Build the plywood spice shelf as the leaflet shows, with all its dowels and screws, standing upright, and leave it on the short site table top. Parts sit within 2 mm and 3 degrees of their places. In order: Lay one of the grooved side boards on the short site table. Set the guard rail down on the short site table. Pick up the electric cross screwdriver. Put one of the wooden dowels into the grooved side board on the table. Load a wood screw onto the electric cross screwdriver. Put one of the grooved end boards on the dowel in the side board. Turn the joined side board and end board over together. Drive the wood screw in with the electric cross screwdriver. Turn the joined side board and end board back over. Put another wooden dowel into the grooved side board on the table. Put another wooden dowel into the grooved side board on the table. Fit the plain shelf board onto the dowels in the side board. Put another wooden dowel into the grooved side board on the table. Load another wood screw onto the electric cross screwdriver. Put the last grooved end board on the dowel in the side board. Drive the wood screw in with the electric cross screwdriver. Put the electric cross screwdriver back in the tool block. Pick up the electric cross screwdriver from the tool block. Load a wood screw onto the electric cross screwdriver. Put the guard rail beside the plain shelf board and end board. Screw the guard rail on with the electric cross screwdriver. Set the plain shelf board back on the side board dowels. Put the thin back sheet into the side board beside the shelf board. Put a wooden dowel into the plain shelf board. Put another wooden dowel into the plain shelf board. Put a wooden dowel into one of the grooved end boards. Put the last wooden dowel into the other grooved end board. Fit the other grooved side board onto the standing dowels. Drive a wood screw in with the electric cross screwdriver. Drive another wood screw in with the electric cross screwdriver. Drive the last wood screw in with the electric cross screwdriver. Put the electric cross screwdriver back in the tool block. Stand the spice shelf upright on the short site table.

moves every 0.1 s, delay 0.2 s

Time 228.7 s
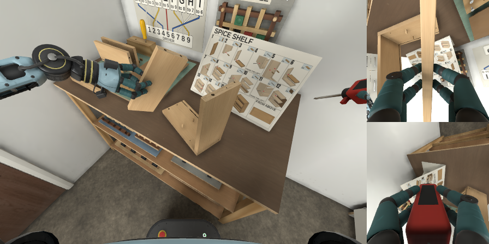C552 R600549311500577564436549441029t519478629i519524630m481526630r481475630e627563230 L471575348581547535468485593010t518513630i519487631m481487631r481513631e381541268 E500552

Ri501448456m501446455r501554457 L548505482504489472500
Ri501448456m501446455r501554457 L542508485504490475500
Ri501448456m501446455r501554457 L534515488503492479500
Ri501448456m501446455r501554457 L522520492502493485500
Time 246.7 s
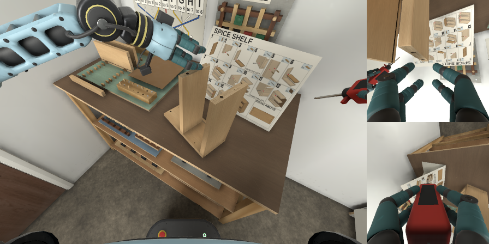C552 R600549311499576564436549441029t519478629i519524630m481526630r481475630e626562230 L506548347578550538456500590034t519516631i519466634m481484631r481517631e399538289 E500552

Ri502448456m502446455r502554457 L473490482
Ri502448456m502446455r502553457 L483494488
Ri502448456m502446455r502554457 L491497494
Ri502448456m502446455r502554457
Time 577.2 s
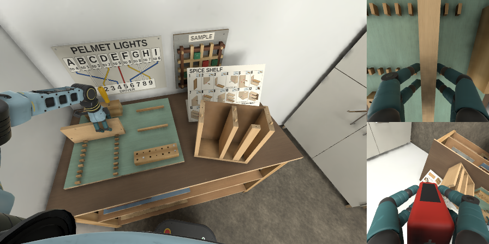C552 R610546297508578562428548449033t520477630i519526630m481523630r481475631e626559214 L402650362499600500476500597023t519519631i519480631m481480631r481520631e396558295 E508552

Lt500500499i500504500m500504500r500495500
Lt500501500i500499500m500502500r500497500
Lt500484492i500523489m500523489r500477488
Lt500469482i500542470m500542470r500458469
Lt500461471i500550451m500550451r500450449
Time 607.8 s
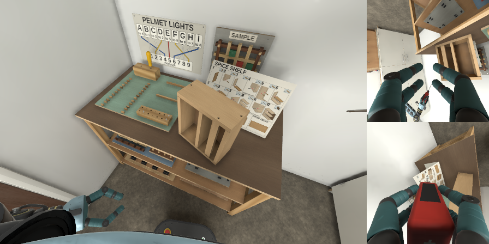C552 R610547297508578562428548450033t520477630i519526630m481523630r481475631e626559215 L450628272585542531474483595018t519517631i519483631m481483631r481516631e379541220 E508552

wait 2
R499497499 L499498499
R499492499e500492500 L499493499e501493497
R499483499e500484500 L499485499e501486497
R499475499e500476500 L500476500e501477498
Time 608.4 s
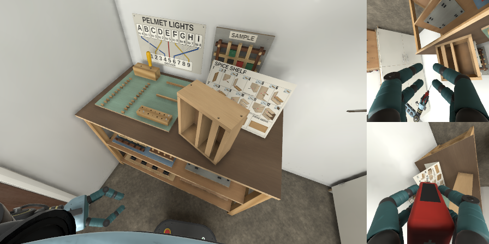C552 R610547297508578562428548450033t520477630i519526630m481523630r481475631e626559215 L451628272585542531474483595018t519517631i519483631m481483631r481516631e379541220 E508552

R499469499e501472503 L500470500e501471498
R499469499e501471502 L500470499e501470498
R500471499e500473501 L499472500e501472499
R500475499e500476500 L499476500e500476500
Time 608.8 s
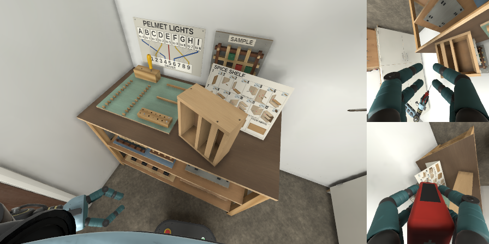C552 R610546297508578562428548449033t520477630i519526630m481523630r481475631e626558215 L450627272585542531474483595018t519517631i519483631m481483631r481516631e380540219 E508552

R499477499e500477500 L499477500e500477500
R499478500e500478500 L500479499e500479500
R499478500e500479500 L500479499e500480500
R499476499e500477501 L500478499e500478500
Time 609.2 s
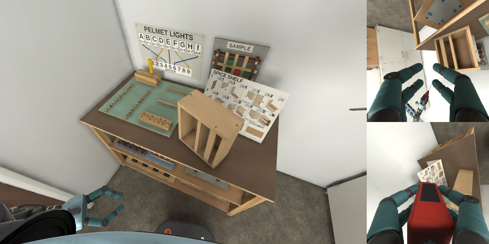C552 R610545297508578562428548449033t520477630i519526630m481523630r481475631e626558215 L450626272585542531474483595018t519517631i519483631m481483631r481516631e380540219 E508552

R499476499e500478500 L499478500e500478500
R499479499e500480499 L499480500e499480501
R499485499e499484497 L499486499e498486503
hold
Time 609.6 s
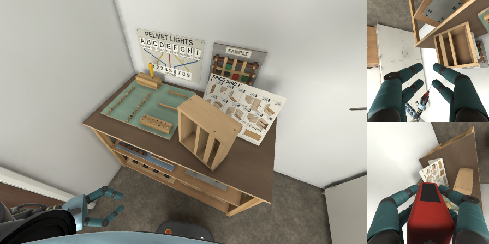C552 R610545297508578562428548449033t520477630i519526630m481523630r481475631e626558215 L451626272585542531474483595018t519517631i519483631m481483631r481516631e380540219 E508552

R499497499
hold
L500500500
hold
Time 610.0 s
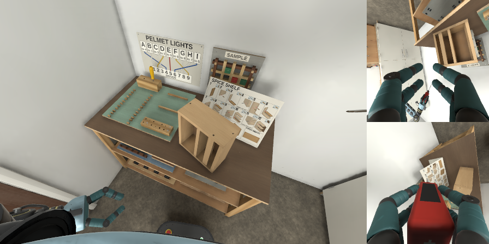C552 R610547297508578562428548450033t520477630i519526630m481523630r481475631e626559214 L450628272585541531474483595018t519517631i519483631m481483631r481516631e379542220 E508552

hold
B501502500
B506508501
B512517503
B519526504
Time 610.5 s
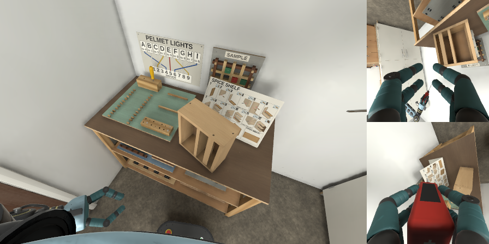C552 R610547297508578562428548450033t520477630i519526630m481523630r481475631e626559215 L450628272585542531474483595018t519517631i519483631m481483631r481516631e379542220 E508552

B524535506
B529542507
B533547508
B537551508
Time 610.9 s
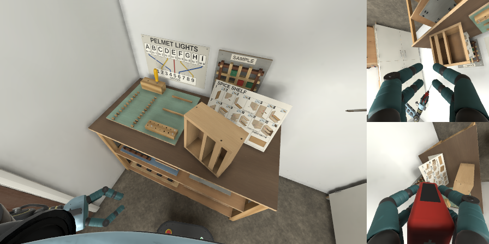C552 R609547297508577563428548450033t520477630i519526630m481523630r481475631e622559219 L449628273585542532474482595018t519517631i519483631m481483631r481516631e375542223 E508552

B538555508
B539556508
L498500500 B539556509
B538554509
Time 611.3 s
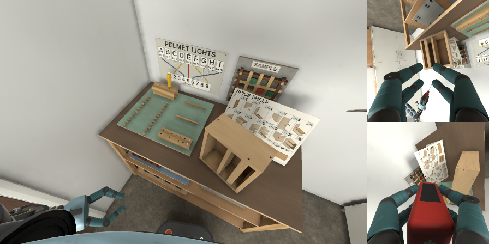C552 R610547297508578563428548450033t520477630i519526630m481523630r481475631e623559217 L450628272585541531474483595018t519517631i519483631m481483631r481516631e376542222 E508552

R499499499 B535551508
B532545507
B528539506
B522532505
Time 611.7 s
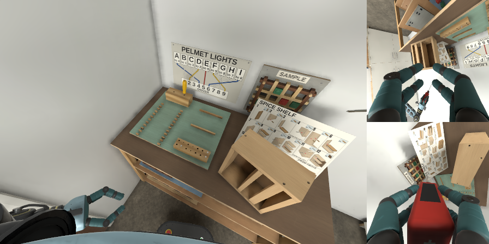C552 R610547297508578562428548449033t520477630i519526630m481523630r481475631e627559214 L451628272585541531474483595018t519517631i519483631m481483631r481516631e380541219 E508552

B516524504
B510514503
B505506501
hold
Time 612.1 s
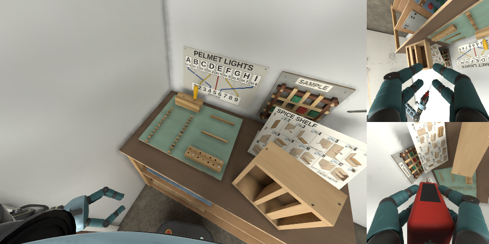C552 R610547297508578562428548449033t520477630i519526630m481523630r481475631e627559213 L451628271586541531474483595018t519517631i519483631m481483631r481516631e380541218 E508552

hold
hold
hold
hold
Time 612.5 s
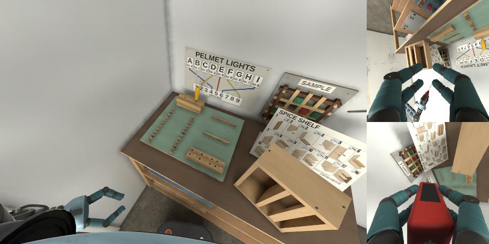C552 R610547297508578562428548450033t520477630i519526630m481523630r481475631e626559214 L450628272585542531474483595018t519517631i519483631m481483631r481516631e379541220 E508552

R490506504498498499500
R482515507497497499500
R471527513494494499500
R462535517492492499500
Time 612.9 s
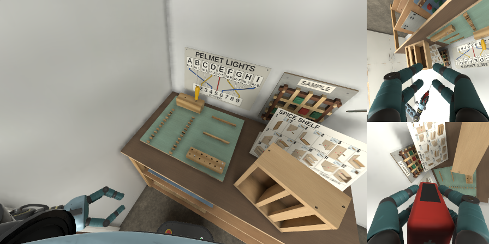C552 R609547297508578562428548449033t520477630i519526630m481523630r481475631e626559214 L451628272585541531474483595018t519517631i519483631m481483631r481516631e379541220 E508552

R456541520491491498500
R453543521490491498500
R452543521490490498500
R453543521491490499500
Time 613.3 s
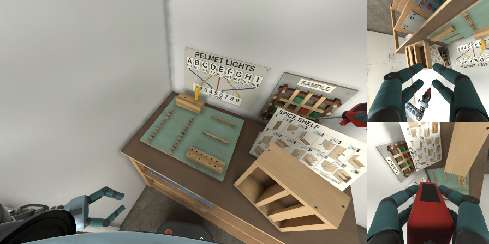C552 R598559303505583556434544440033t520477630i519526630m481523630r481475631e627555218 L450628272585542531474483595018t519517631i519483631m481483631r481516631e379541220 E508552

R453544521491490499500
R454544520491490499500
R453543520490490498500e493471553
R453543521491490498500
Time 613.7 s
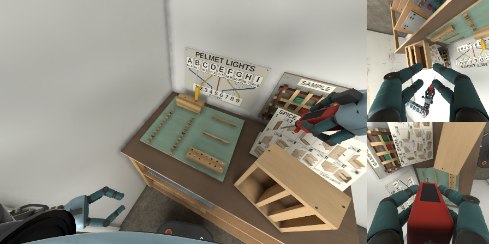C552 R584572309502588547441539429033t520477630i519526630m481523630r481475631e628547229 L451628272585542531474483595018t519517631i519483631m481483631r481516631e379541220 E508552

R453543521491490498500
R453543521491491499500
R453543520491491499500
R454543520491490499500
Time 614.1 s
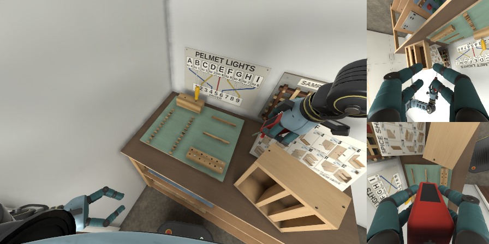C552 R566590318499594535452530418033t520477630i519526630m481523630r481475631e624537249 L450628272585542531474483595018t519517631i519483631m481483631r481516631e379541220 E508552

R454543520491490499500e461501558
R454543521491490499500
R453543521491490498500
R453543521491491498500
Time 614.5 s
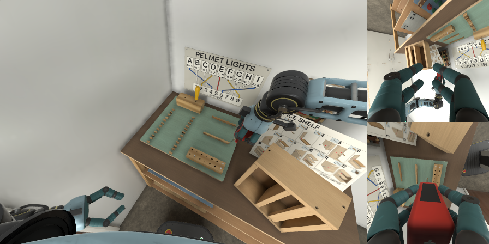C552 R550606325498597523462521410033t520477630i519526630m481523630r481475631e613536270 L451628272585542531474483595018t519517631i519483631m481483631r481516631e379541219 E508552

R453543520492491499500
R453543520492491499500
R454543520492490499500
R455542520492490499500
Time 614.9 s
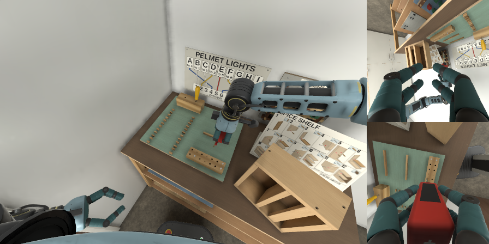C552 R534621332499599511473510404033t520477630i519526630m481523630r481475631e596542287 L451628272585542531474483595018t519517631i519483631m481483631r481516631e380541219 E508552

R463541517494492499500
R472538512496494499500
R485531506498497500500
R494522501
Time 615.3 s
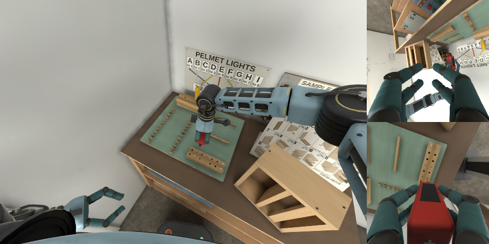C552 R519637339500600500484500401033t520477630i519526630m481523630r481475631e576554296 L451628272585542531474483595018t519517631i519483631m481483631r481516631e380541219 E508552

R500512499
hold
hold
hold
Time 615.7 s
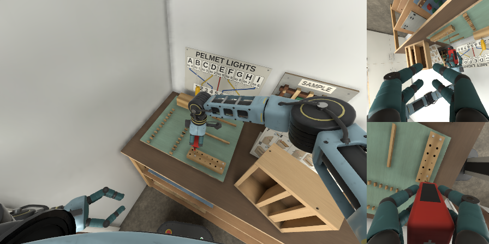C552 R515646340500600497487497401033t520477630i519526630m481523630r481475631e569560296 L451628272585541531474483595018t519517631i519483631m481483631r481516631e380541219 E508552

hold
hold
hold
R503499499
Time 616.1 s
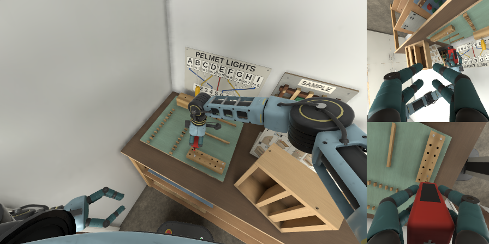C552 R515646341500600498487498401033t520477630i519526630m481523630r481475631e569561296 L451628272585541531474483595018t519517631i519483631m481483631r481516631e380541219 E508552

R504499499
R503499499
hold
hold
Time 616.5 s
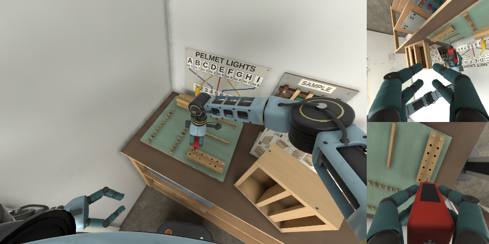C552 R515647341500600498487498401033t520477630i519526630m481523630r481475631e569561296 L451628272585541531474483595018t519517631i519483631m481483631r481516631e380541219 E508552

R501500498
R501502497
R502505496
R502507496500500499500
R502507497
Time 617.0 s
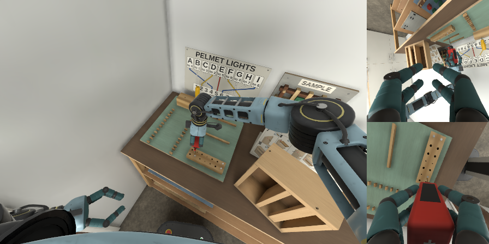C552 R515647341500600498487498401033t520477630i519526630m481523630r481475631e569561296 L451628272585541531474483595018t519517631i519483631m481483631r481516631e380541219 E508552

R501505498
R501503498
R501502498
hold
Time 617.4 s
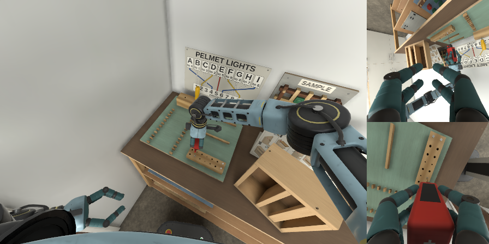C552 R516650340501600498487498401033t520477630i519526630m481523630r481475631e568562296 L451628272585541531474483595018t519517631i519483631m481483631r481516631e380541219 E508552

hold
hold
R501496499
R501492499
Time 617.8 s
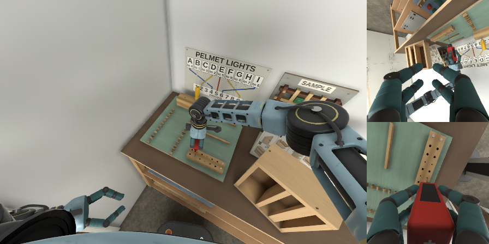C552 R516651340501600498487498401033t520477630i519526630m481523630r481475631e568563296 L451628272585541531474483595018t519517631i519483631m481483631r481516631e380541219 E508552

R501486499
R501482499
R501479498
R501477498
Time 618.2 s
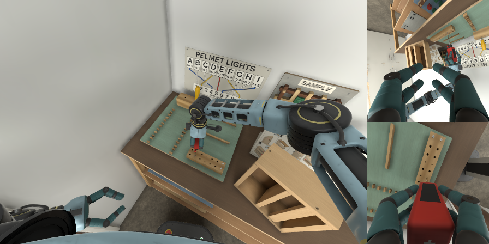C552 R516649340501600498487498401033t520477630i519526630m481523630r481475631e569562296 L451628272585541531474483595018t519517631i519483631m481483631r481516631e380541219 E508552

R500477498
R500478499
R501485499
hold
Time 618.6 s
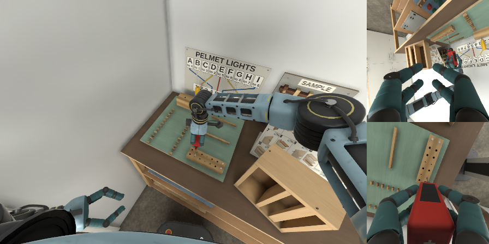C552 R516642340501600498487498401033t520477630i519526630m481523630r481475631e571558296 L451628272585541531474483595018t519517631i519483631m481483631r481516631e380541219 E508552

hold
hold
R507489496500499500500
R514477493500498500500
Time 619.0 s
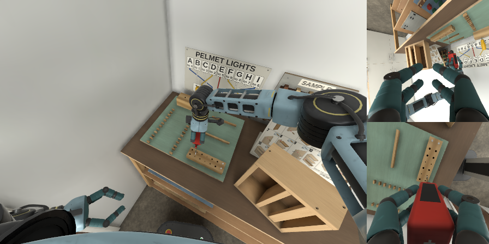C552 R516638340501600498487498401033t520477630i519526630m481523630r481475631e572556296 L451628272585541531474483595018t519517631i519483631m481483631r481516631e380541219 E508552

R524462490500496500500e527474494
R531451487500495500500e536469489
R536445486500494500500e539467485
R538443485500494500500e539467481
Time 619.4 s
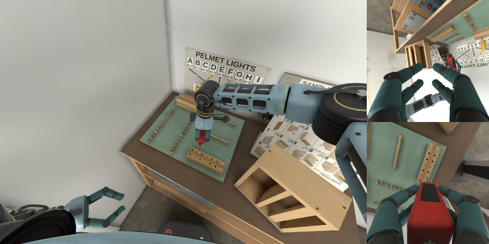C552 R521630338501600498490498401033t520477630i519526630m481523630r481475631e577552295 L451628272586541531474483595018t519517631i519483631m481483631r481516631e380541219 E508552

R540443484499494500500
R541444484499494500500
R543445484499494500500
R544447483499493500500
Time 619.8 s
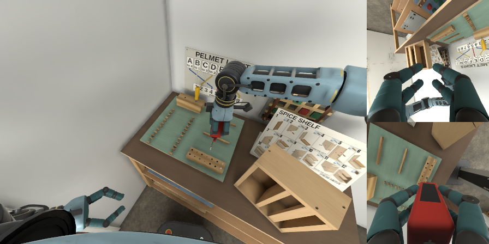C552 R534611333501600499497499400033t520477630i519526630m481523630r481475631e591540289 L451628272585541531474483595018t519517631i519483631m481483631r481516631e380541219 E508552

R546449482499493500500
R548451481499493499500
R550453481499492499500
R552456480499492499500
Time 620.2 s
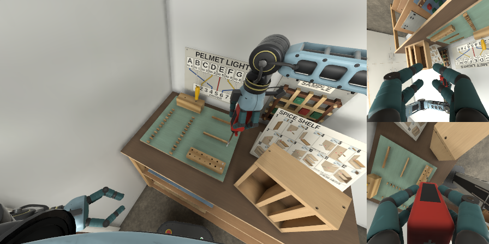C552 R549593328500600499505499400033t520477630i519526630m481523630r481475631e604533279 L451628272585541531474483595018t519517631i519483631m481483631r481516631e380541219 E508552

R554460479499492500500
R555464479499492500500
R551474480499492500500
R544485483500493500500e516504470
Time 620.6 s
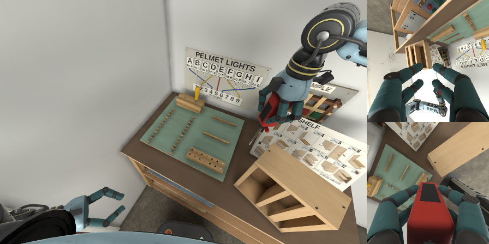C552 R566579322500600499514498401033t520477630i519526630m481523630r481475631e614531266 L451628272585541531474483595018t519517631i519483631m481483631r481516631e379541219 E508552

R529499488500495499500
R514508494
R503508498
hold
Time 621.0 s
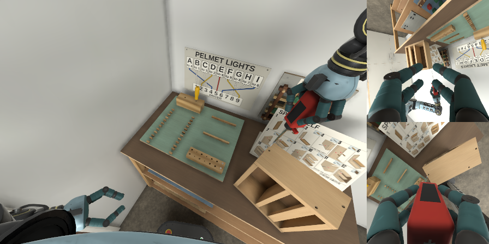C552 R579574317500600499521499402033t520477630i519526630m481523630r481475631e620533255 L450628272585542531474483595018t519517631i519483631m481483631r481516631e379541220 E508552

R499500499
hold
hold
hold
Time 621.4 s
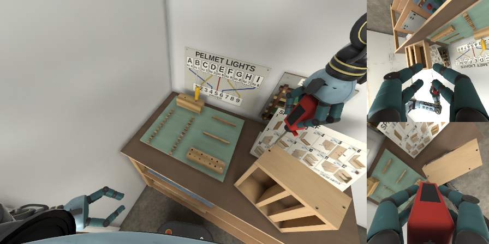C552 R580577317501600498522498402033t520477630i519526630m481523630r481475631e621534255 L451628272585542531474483595018t519517631i519483631m481483631r481516631e379541219 E508552

hold
hold
R499499499
hold
hold
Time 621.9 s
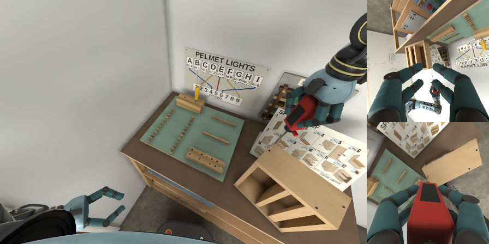C552 R580577317501600498522498402033t520477630i519526630m481523630r481475631e621534255 L450628272585542531474483595018t519517631i519483631m481483631r481516631e379541220 E508552

hold
R500500497
R500502496
R500505496
R500507496
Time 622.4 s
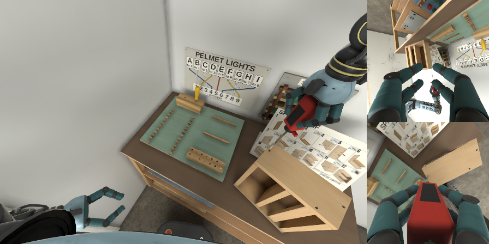C552 R580577317501600498522498402033t520477630i519526630m481523630r481475631e621534255 L450628272585542531474483595018t519517631i519483631m481483631r481516631e379541219 E508552

R500507497
R500507497
R500507498
R500507498
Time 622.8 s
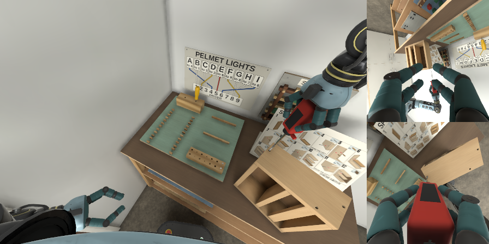C552 R580580316501600498522498402033t520477630i519526630m481523630r481475631e622535254 L450628272585542531474483595018t519517631i519483631m481483631r481516631e379541219 E508552

R500506498
R500505498
Rt498536481i501446454m501449460r501555454
Ri501446454m501449460r501555454
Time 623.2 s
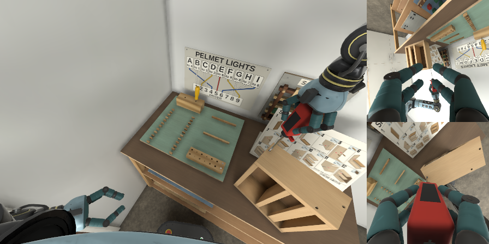C552 R580583316501600498522498402033t520477630i519526630m481523630r481475631e622536254 L450628272585542531474483595018t519517631i519483631m481483631r481516631e379541219 E508552

R499499499i501446454m501449460r501554454
Ri501446454m501449460r501554454
Ri501446454m501449460r501554454
Ri501446454m501449460r501554454
